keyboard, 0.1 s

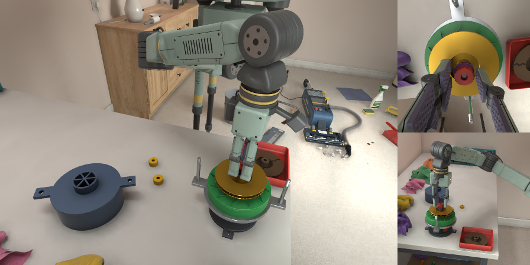R 106 333 351, 0 100 0, 42 0 91, 33. Base. Camera 489, 3 59 80, 100 -4 0

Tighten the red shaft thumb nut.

> q13
